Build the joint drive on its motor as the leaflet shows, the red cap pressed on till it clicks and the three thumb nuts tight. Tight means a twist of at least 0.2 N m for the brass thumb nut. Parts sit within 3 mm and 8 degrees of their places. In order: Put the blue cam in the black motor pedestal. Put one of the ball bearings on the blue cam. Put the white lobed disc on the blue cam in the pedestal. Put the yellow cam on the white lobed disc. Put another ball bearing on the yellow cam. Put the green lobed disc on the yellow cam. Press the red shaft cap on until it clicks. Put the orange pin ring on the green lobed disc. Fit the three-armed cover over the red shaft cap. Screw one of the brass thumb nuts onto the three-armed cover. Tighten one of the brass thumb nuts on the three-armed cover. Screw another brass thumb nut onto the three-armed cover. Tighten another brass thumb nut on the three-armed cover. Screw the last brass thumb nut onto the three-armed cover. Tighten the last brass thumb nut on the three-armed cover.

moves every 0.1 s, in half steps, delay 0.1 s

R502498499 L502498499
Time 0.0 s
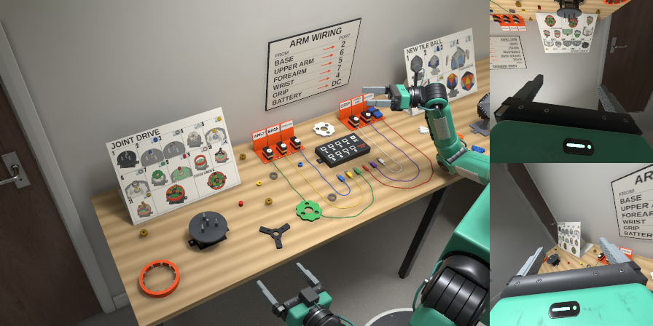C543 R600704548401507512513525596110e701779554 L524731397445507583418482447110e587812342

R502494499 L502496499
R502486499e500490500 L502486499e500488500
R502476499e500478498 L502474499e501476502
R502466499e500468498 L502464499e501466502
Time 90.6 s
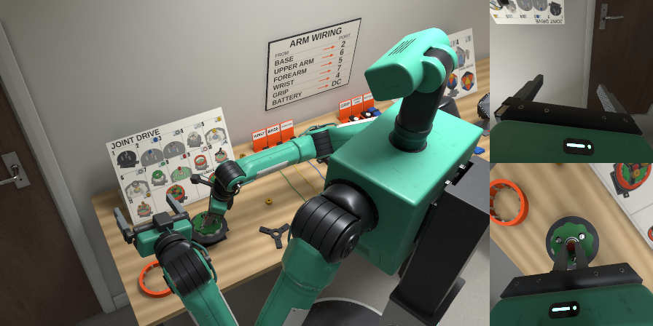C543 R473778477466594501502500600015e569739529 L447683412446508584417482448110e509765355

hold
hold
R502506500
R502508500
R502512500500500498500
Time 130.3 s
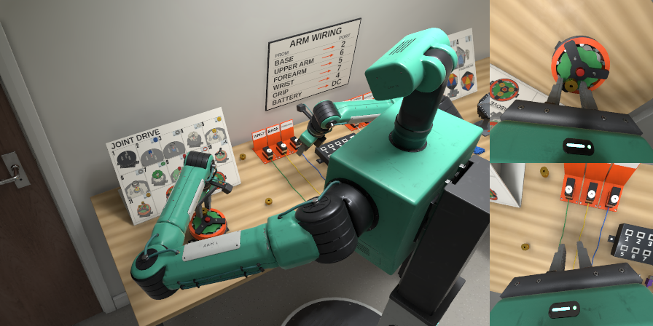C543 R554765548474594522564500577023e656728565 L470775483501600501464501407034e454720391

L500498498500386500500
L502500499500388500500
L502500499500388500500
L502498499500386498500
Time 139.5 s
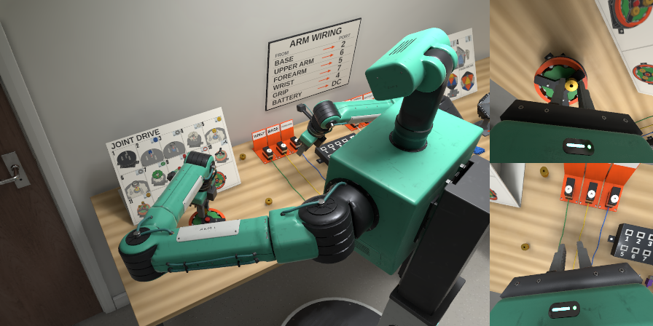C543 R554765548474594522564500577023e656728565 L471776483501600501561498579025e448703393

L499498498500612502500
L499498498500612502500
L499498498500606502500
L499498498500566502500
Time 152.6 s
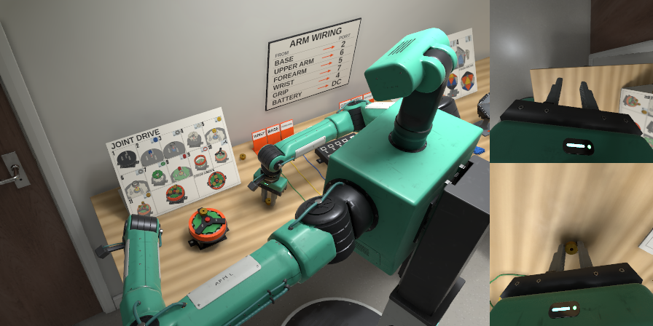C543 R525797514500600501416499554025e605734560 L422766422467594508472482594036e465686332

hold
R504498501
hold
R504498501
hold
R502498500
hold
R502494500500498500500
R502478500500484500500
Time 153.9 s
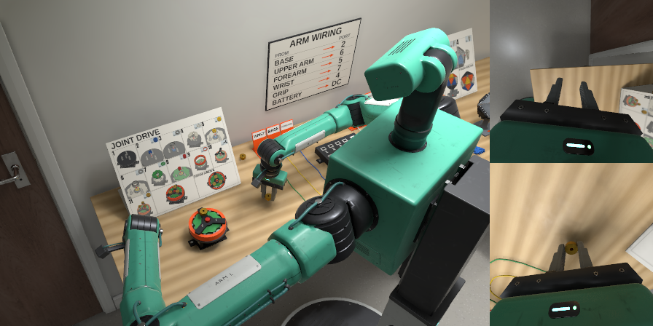C543 R523786513499600501404499528025e600726563 L423766422467594508472482594036e465686332

R445434454500428498500
R433448445500422498500
R426462441500418500500
R422474438500416500500
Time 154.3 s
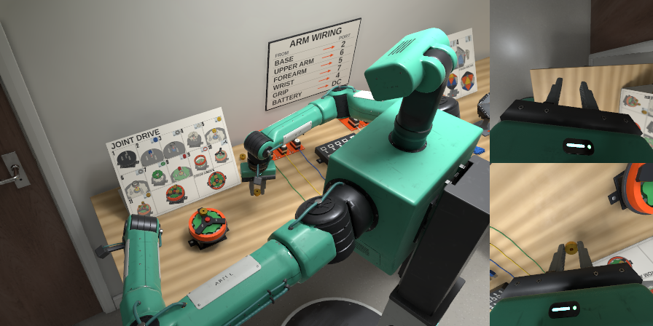C543 R509773502500600501404500471025e580716558 L422766422467594508472482594036e465686332

R422482438500416500500
R421486436500418502500e419478437
R421488436500418502500e422478432
R421490436500422502500e425478426
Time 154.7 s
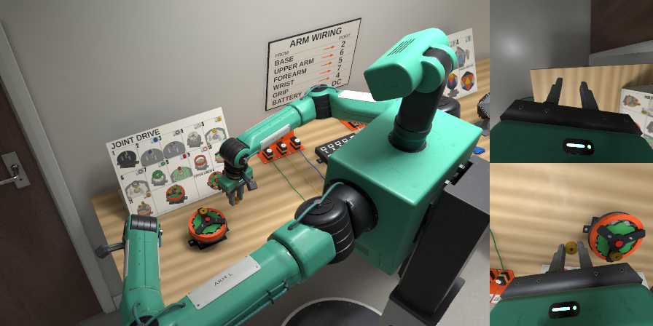C543 R491770488500600501440501420025e561710544 L422766422467594508472482594036e465686332

R420492437500426502500e431480421
R429496444500432500500
R441500453500440502500
R462510468500454502500
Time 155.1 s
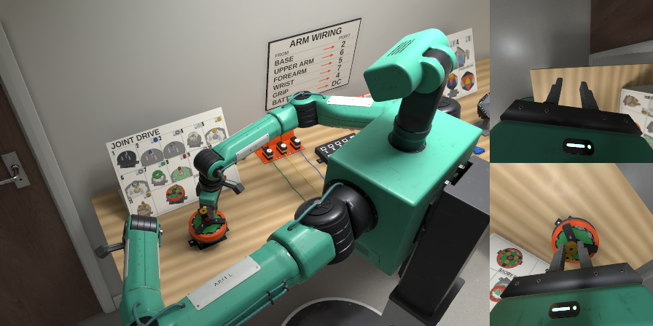C543 R474769474500600501491501400025e548706528 L422766422467594508472482594036e465686332

R480518483500468502500
R493512494500482502500
hold
R504498501
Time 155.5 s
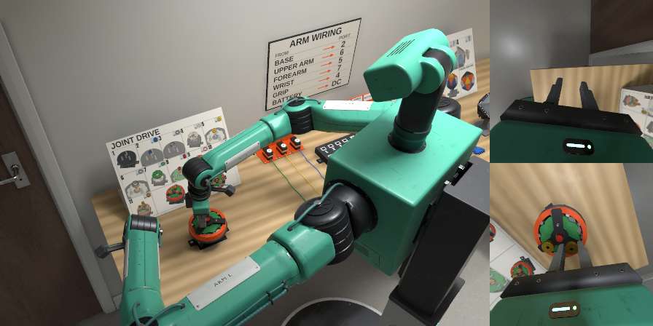C543 R470772471499600500512501401025e546706524 L422766422467594508472482594036e465686332

hold
hold
R502500499
R504504499
R504504499498498500500
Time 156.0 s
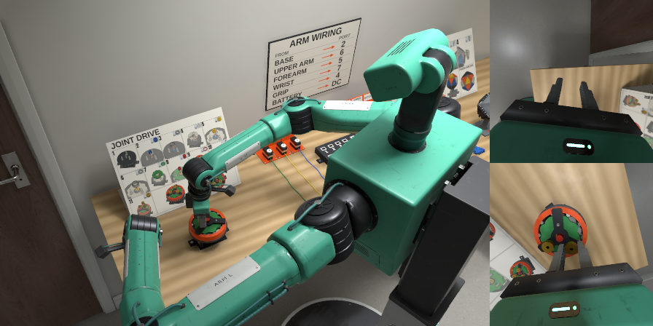C543 R470772471499600501512501401025e546707524 L422766422467594508472482594036e465686332

R502504499
R500504500500500500500
R502504500
R502506500
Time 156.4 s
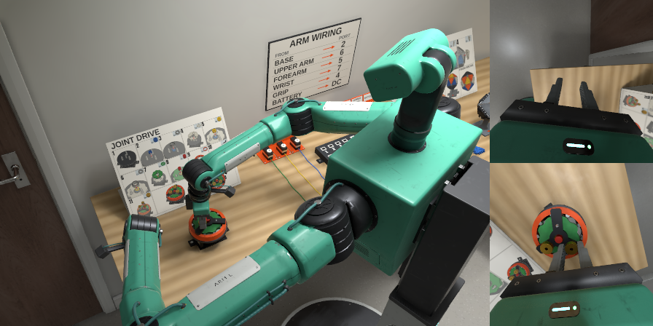C543 R469773471500600500512500401025e546707523 L422766422467594508472482594036e465686332

R502508500
R502498500
hold
hold
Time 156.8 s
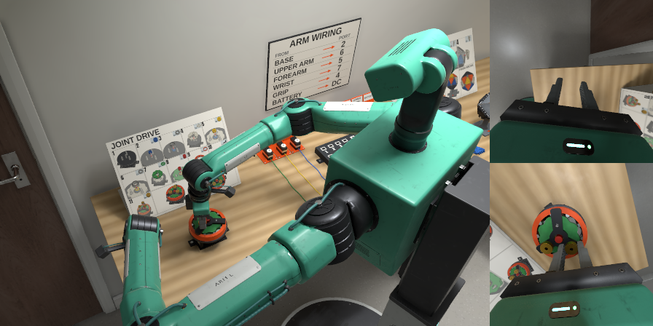C543 R469773471499600500512500401025e546707523 L422766422467594508472482594036e465686332

hold
hold
hold
R504502499500546500500
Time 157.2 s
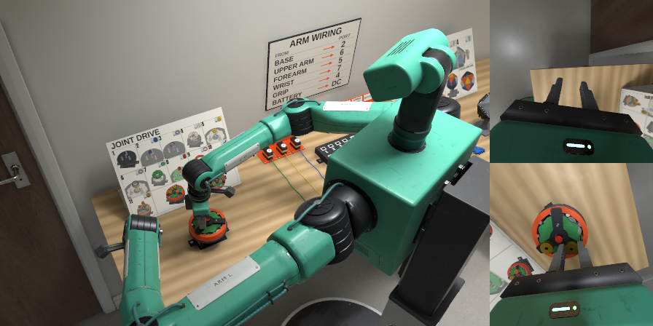C543 R469774471499600500512500401025e546707523 L422766422467594508472482594036e465686332

R502506499500594500500
R502504499500610500500
R502502499498610500500
R502500499498610500500e505526489
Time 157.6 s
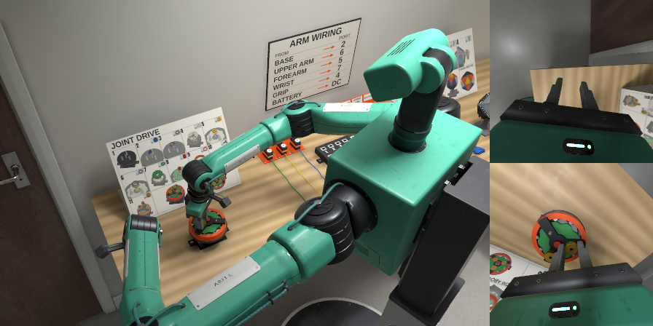C543 R469774471499600501449500414025e547710523 L422766422467594508472482594036e465686332

R502500499500612500500
R502500499500612502500
R503500497500610502500
R503500497500610500500e506526485
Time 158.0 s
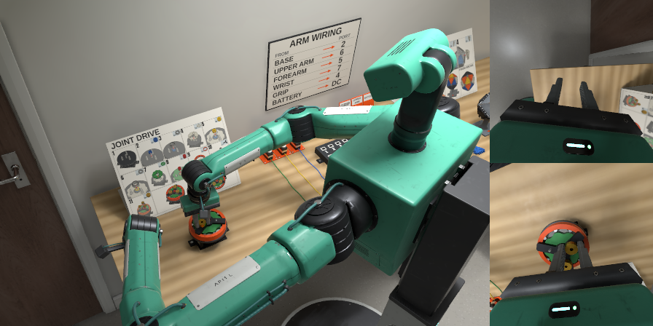C543 R469774471500600501402500481025e548714521 L422766422467594508472482594036e465686332

R501500494498610501500
R501498494498612501500
R501498496500610502500
R503498497500610502500
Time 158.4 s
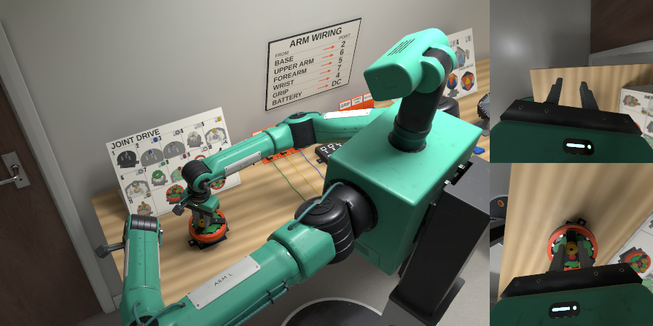C543 R469774471500600500421500561025e549719519 L422766422467594508472482594036e465686332

R502498499500610502500e508530483
R502498499500610502500
R502498499500610502500
R502498499500610502500
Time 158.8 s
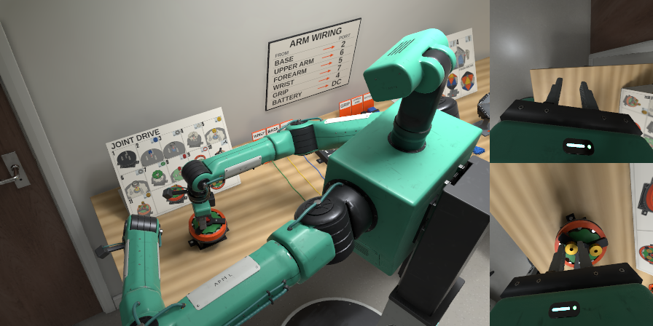C543 R469774471500600501503499600025e551725516 L422766422467594508472482594036e465686332

R502498499500610502500e503512488
R502498499498612501500
R504498499498612501500e499500498
R504498499500610500500
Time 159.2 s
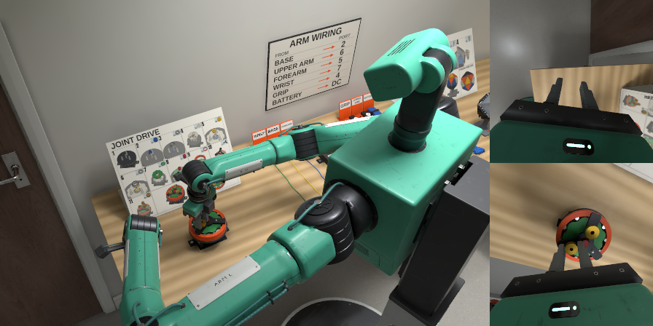C543 R469775471500600500570500571025e552727515 L422766422467594508472482594036e465686332

R505498497500610500500e496496499
R505498497500610502500
R505496497498610500500e499498498
R505492497498610500500
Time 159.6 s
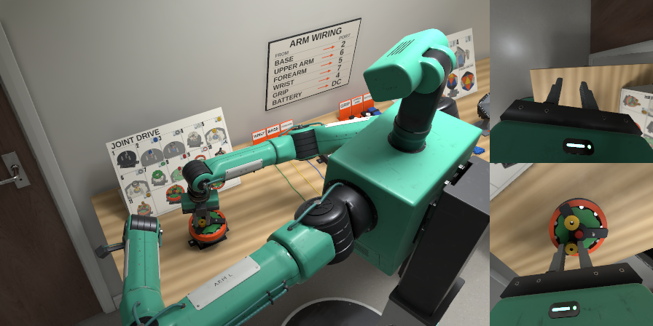C543 R469775471500600501600500495025e552728515 L422766422467594508472482594036e465686332

R505488497500602502500
R505486497500564502500
hold
hold
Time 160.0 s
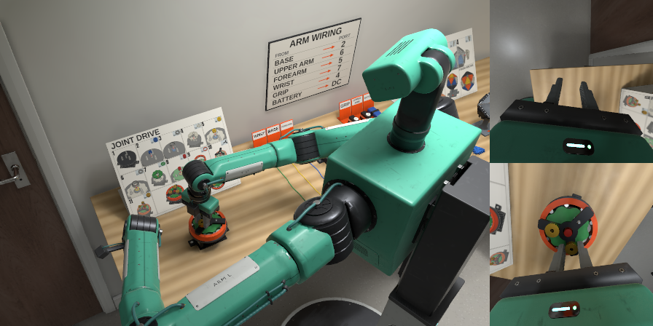C543 R469775471500600501580501440025e553730513 L422766422467594508472482594036e465686332

hold
R503490497500452500510
R503492497500402500508
R502494499500386500500
